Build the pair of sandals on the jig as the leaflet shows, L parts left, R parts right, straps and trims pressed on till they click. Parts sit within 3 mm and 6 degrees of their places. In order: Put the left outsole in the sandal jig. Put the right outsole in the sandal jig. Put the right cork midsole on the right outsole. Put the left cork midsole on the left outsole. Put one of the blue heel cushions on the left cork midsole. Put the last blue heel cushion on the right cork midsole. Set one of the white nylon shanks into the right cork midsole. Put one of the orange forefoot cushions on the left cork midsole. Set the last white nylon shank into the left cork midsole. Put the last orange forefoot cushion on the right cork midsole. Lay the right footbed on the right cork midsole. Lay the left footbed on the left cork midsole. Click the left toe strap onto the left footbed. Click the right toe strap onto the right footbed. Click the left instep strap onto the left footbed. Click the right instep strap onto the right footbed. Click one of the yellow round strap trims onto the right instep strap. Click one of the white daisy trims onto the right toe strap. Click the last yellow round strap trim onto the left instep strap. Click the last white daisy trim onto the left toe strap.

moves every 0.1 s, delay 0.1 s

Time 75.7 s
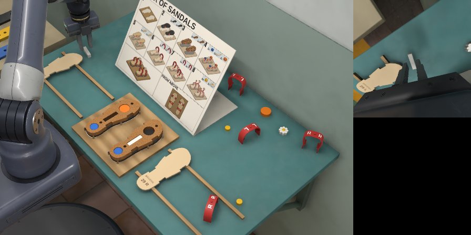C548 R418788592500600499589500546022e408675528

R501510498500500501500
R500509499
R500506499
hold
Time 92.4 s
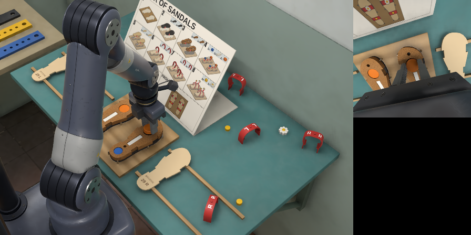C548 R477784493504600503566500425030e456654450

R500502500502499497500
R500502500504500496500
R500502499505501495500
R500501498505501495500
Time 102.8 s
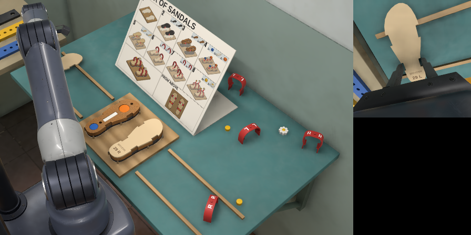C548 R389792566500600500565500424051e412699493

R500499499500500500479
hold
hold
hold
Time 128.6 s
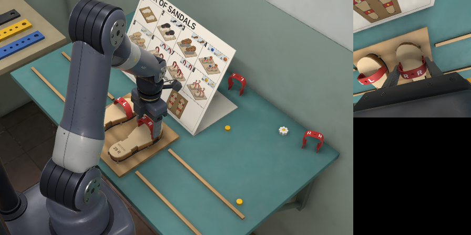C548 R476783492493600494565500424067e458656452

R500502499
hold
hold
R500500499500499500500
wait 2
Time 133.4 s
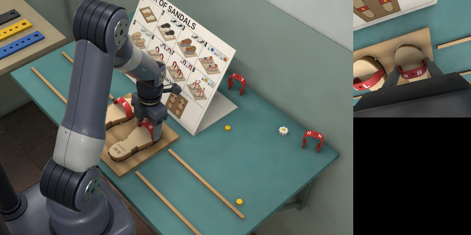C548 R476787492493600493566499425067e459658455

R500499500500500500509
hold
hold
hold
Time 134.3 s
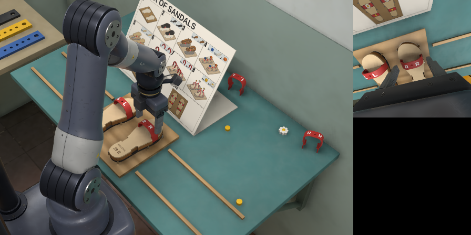C548 R480774491496600496569500428076e456652445

R561485490509483492500
R565490493512480490500
R566494498514477490500
R565496502516476491500
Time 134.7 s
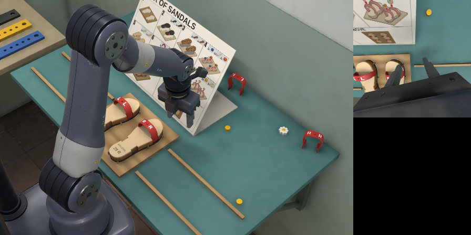C548 R504770488506599511584501446053e460651439

R563498507517476492500
R561499513518476493500
R557501523519476495500
R553503532519476497500
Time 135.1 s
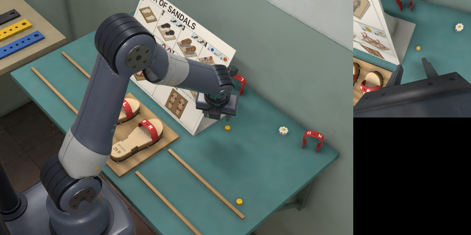C548 R530769493507592538598501480053e473655437

R543505542518477498500
R533506551518478500500
R521507559517479502500
R511507563515482502500
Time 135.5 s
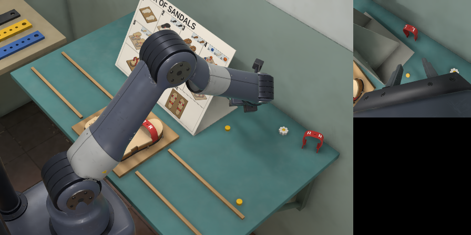C548 R548771512491579560599501514053e493670443

R502508564510488502500
R495508562505494501500
R493506548
R494503529501500500500
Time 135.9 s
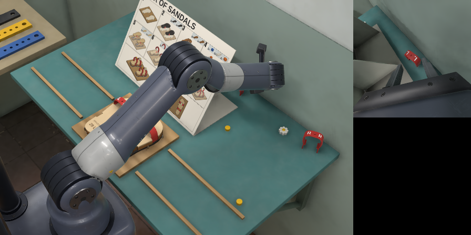C548 R549775540479571567595500530053e502690458

R496501514
hold
R499500500
hold
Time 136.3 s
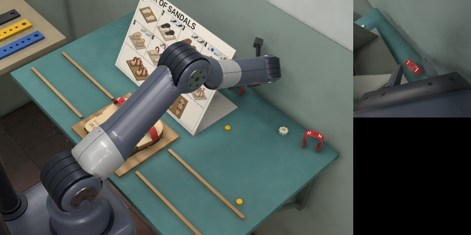C548 R548775544479571567596500529053e502692460

hold
hold
hold
R498499499
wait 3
R499506499
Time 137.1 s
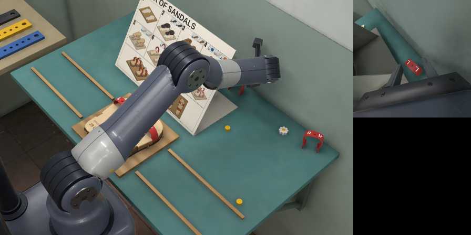C548 R548775544479571567596500529053e502692460

R499513499
R499514500
R499510500
R499506499
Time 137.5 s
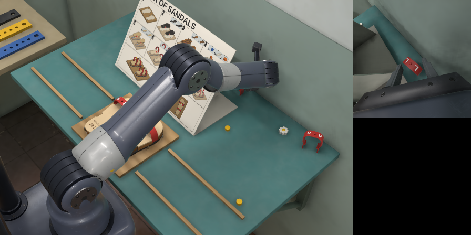C548 R548781544479571567596500529053e503694461

hold
hold
R500499499500500501460
hold
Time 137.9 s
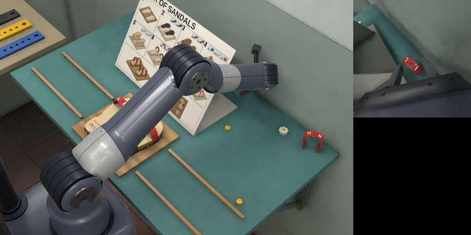C548 R548781544479571567596501529048e503695461

R500499499
hold
hold
hold
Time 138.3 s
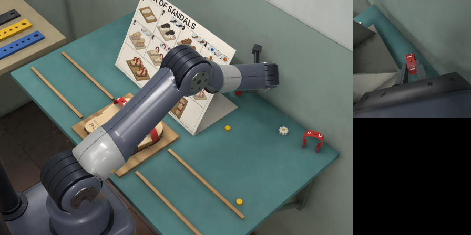C548 R548781544478571567596501529022e503695461

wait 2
R500491497
R502483491500501499500
R506478474498503499500
R510478457496506499500
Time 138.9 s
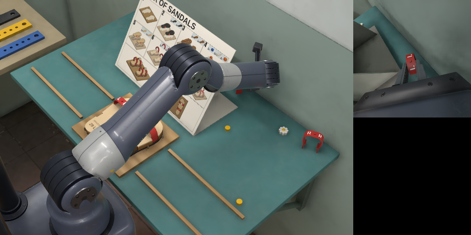C548 R548777541480571567596500528021e502689458

R510478445493512498500
R505480440490519498500
R494482437486525499500
R483484438484528500500
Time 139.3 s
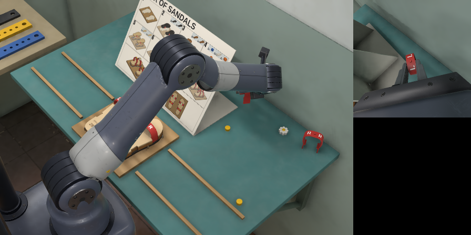C548 R552769521493577563599500511021e497676448

R471485442484532502500
R461486449485534504500
R454487458487534505500
R451489469490532505500
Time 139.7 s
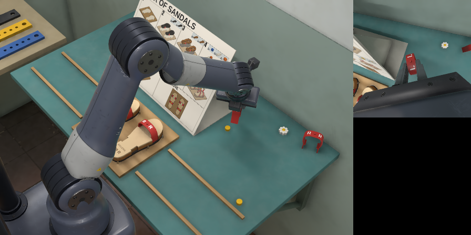C548 R540763496515590542594501465021e476657437

R447490478492532505500
R445490485495533504500
R444491490497533503500
R448494496500530500500
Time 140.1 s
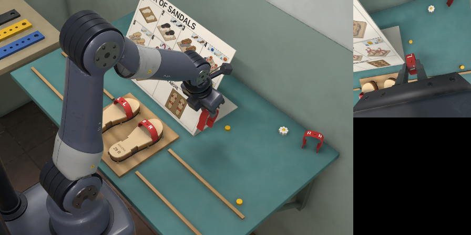C548 R517758485525595521566500425021e456648430

R450496501501528499500
R451497504502528497500
R454498506502527495500
R455499508501526494500
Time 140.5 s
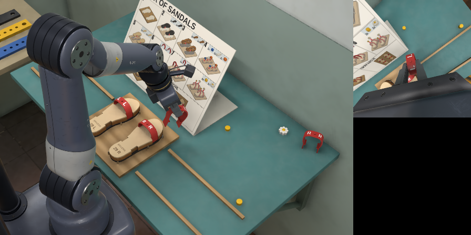C548 R495756485534594509528499404021e444646425

R452500510500528492500
R449502513500530489500
R445504517498532487500
R441508520496535486500
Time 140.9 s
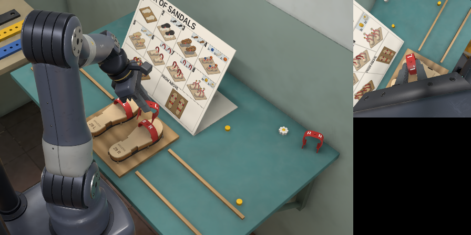C548 R472756490549587490481500402021e438648439

R438513522494537487500
R442520523493534489500
R449525523493530491500
R468524517494520495500
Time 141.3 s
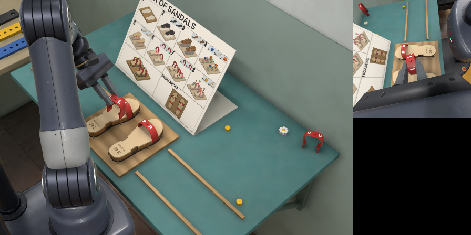C548 R450761499552576460439500421021e430659462

R485520509497510498500
R495514504499504500500
R498509501
hold
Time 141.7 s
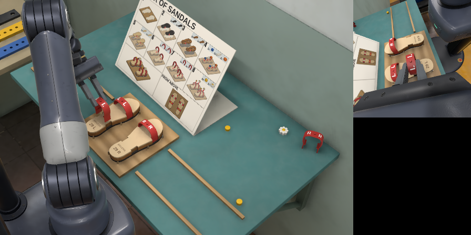C548 R441769504547570447425500434021e426670476

hold
hold
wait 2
R502500499
hold
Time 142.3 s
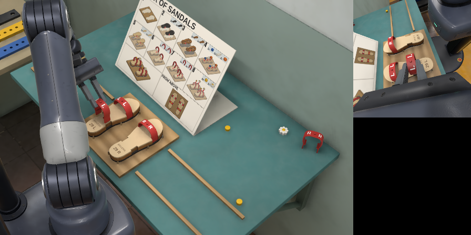C548 R441770505547570447425500434021e426671476

hold
hold
R500501499
R501502499500501500500
R501502499
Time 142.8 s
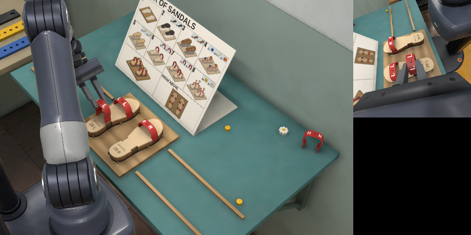C548 R442771505547570447425500434021e426671477

R501503500
R500503500
R500503499
R500505499
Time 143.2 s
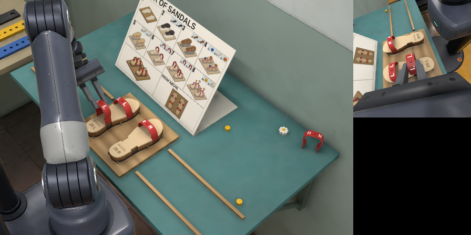C548 R442772505547570446424500435021e426672477

R501506499
hold
hold
R501506499
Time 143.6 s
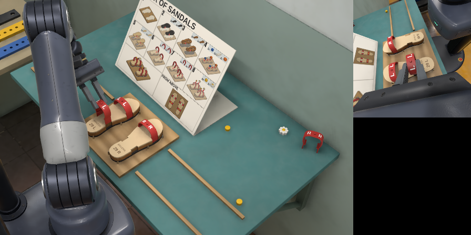C548 R442772505547570446424500435022e426672477

R501504499
R501501499
R501499498
R500499498
hold
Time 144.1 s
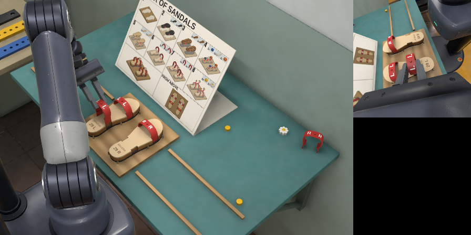C548 R442772505546570446424500434021e426672477

R500500499500501500500
hold
R500500500500500500500
R500501500
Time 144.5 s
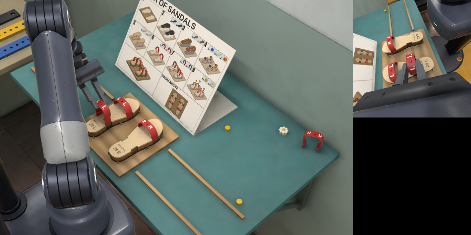C548 R442772505546570446424500435021e426672477

R501502499
R501502499
R500502499
R500502499
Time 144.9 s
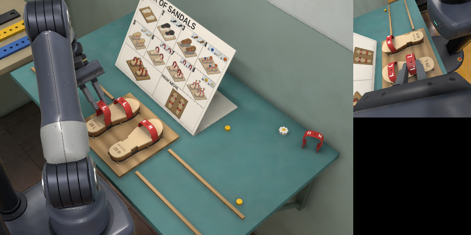C548 R442773505546570446424500435021e426672478

hold
hold
R500500499
hold
hold
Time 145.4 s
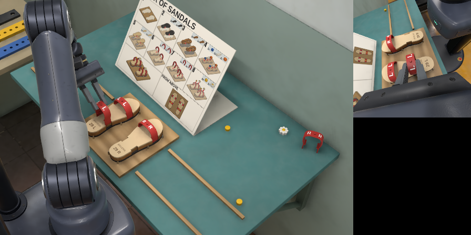C548 R441773505546570446424500435021e426673478

R500499498
hold
R500500499
hold
R500501500
hold
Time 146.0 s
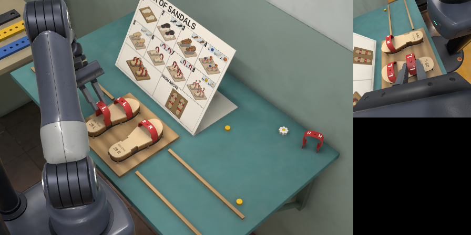C548 R441773505546570446424500435021e426672478

R501501499
hold
hold
hold
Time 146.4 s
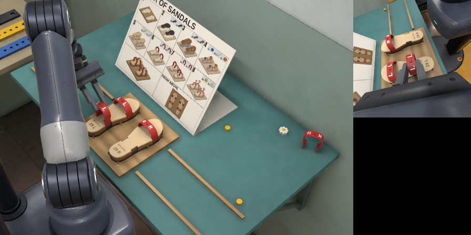C548 R441774505546570446424500435021e426673478

R500503499
R500506499
R500507499
R500507499
R500507499
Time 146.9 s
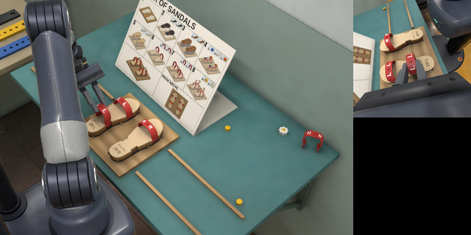C548 R441776505546570446424500435022e425674479

R500508499
R501508499
hold
R501503499
R501500499
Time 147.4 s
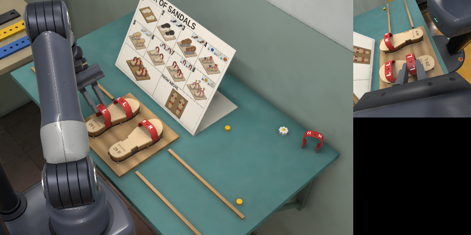C548 R441776505547570445424500435021e425675480

R500499499
R500499499
hold
hold
R500499499500501500510
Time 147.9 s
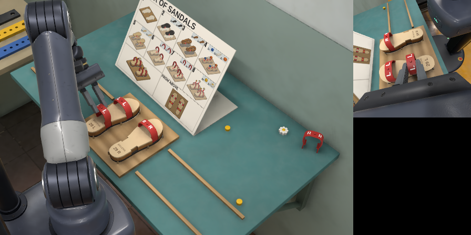C548 R441776505546570446424499435021e425674479

R500499499500501500509
hold
hold
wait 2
R501486499
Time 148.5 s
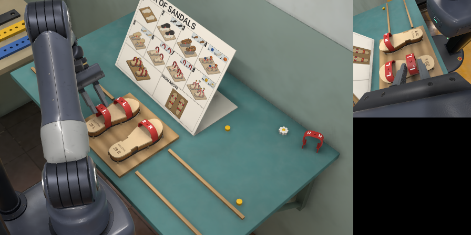C548 R441776505546570445424499435030e425674479

R505474498501498500500
R526476490502493502500
R550485482503487503537
R562492479503482504500
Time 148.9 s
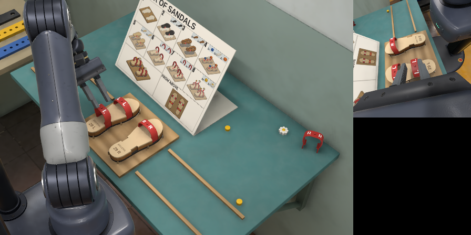C548 R449768502548572450428499430030e431665470

R565495480504479504500
R565497483504477505500
R565499485503476506500
R566500486503474507500
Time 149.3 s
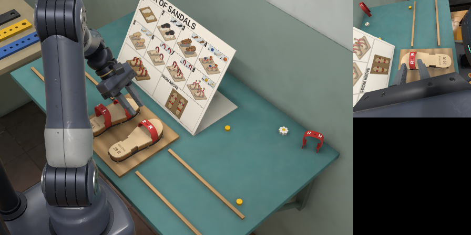C548 R477766494555578471454499411036e442655455

R567500488503473507500
R565501489502473507500
R564502490501472507500
R557502491500474507500
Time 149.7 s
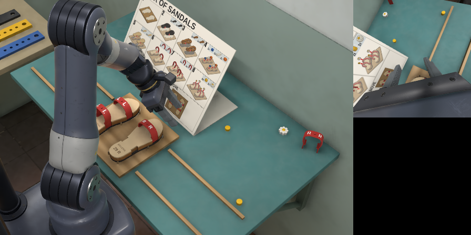C548 R502767489553585492487499401067e451651445

R551501493500477507500
R548502494500479506500
R547502495499480505500
R546503494498480505500
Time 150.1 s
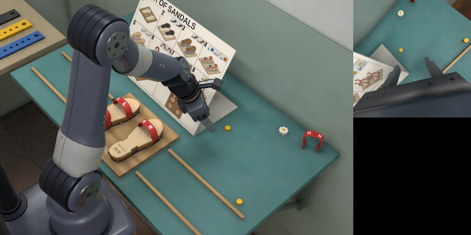C548 R526768486541591511526500403067e465653439

R547503495498479505500
R552503495497477505500
R555504495496476505500
R559505495496475505500
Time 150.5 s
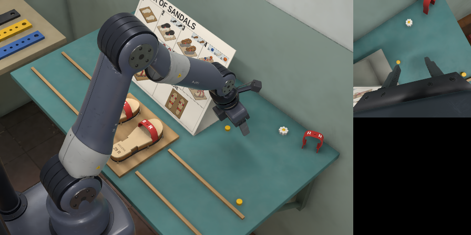C548 R548770484528594518555500417067e481660439

R561506496495475505500
R562506497495476504500
R562507498495478503500
R556506499496482502500
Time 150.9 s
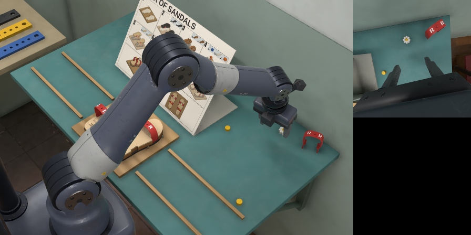C548 R575773482513597519581500442067e503678441

R549504501497486501500
R541503501497489501500
R530502500498492500500
R519501500499495499500
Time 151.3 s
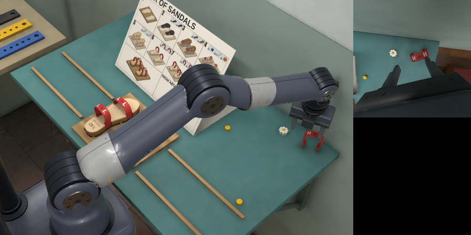C548 R593775482506598517591501458067e514696442

R508499500
R502499500
hold
hold
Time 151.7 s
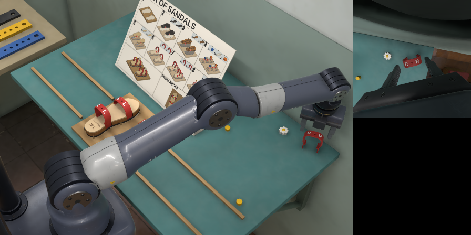C548 R599775482506599516593500463067e517704443

hold
hold
R498499500
R498498500
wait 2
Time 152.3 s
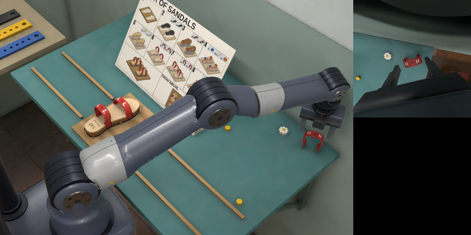C548 R598775482506598516593500462067e517703443

hold
R499504500
R499510500
R499515500
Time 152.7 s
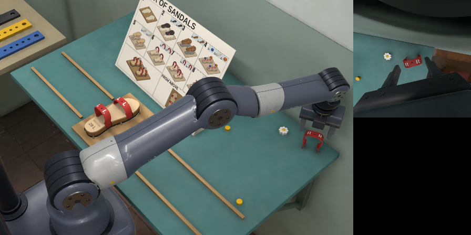C548 R598776483506598516593500462067e517703443

R499517499
R499518499
R500516499500501500500
R499509500
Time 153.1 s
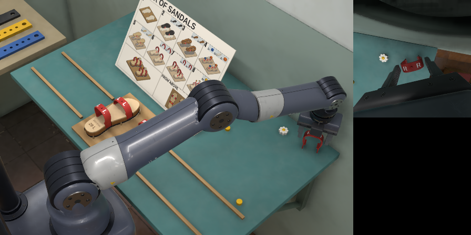C548 R598784482506599516593500462067e518706443

R499503500500500500500
hold
R500499499500500500480
hold
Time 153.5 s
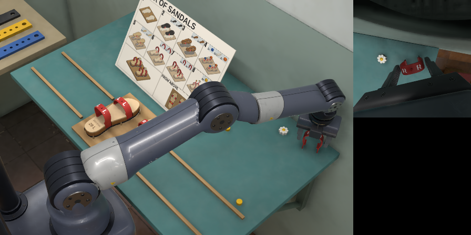C548 R599786483506599516592500462067e519708443

hold
hold
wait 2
R499491500
R496482500
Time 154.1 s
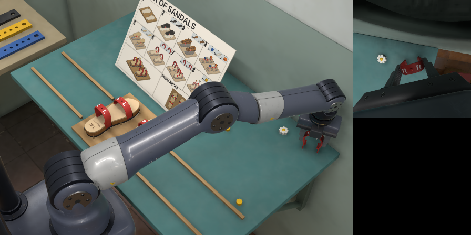C548 R599786482506599516592501462057e518707443

R480481499500501500500
R463484498500503500500
R452484498500504500500
R444482498500504500500
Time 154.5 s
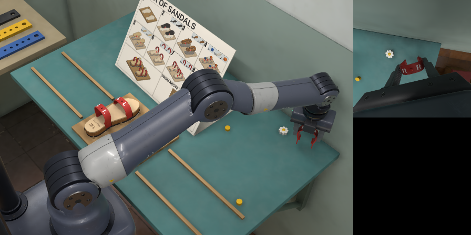C548 R591779482507598516592500460057e513694443

R439481498500505501500
R438481497499506501500
R437482498499506501500
R437482498500506501500
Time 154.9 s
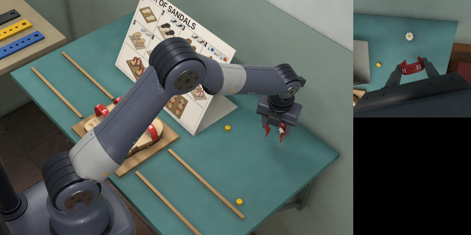C548 R565771482509598515588500453057e495671441

R438483497500507501500
R438484497500507501500
R436486498500507501500
R436488498500507501500
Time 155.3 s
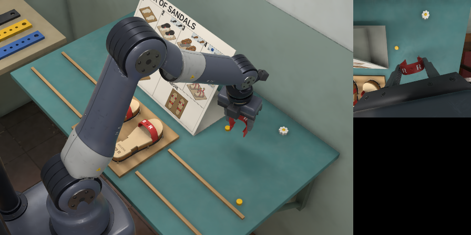C548 R538764481510598514583500444057e476656437

R437490497500507501500
R435492497500507501500
R436495498500507501500
R436499498500507501500
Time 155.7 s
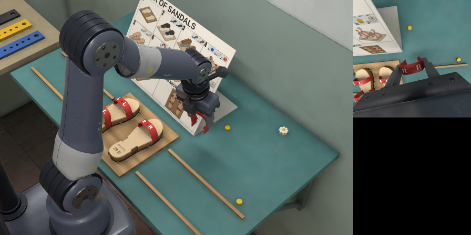C548 R511760480512598513577500436057e456648430

R435504498500507501500
R435510499500506501500
R438518499500505502500
R443527498500505502500
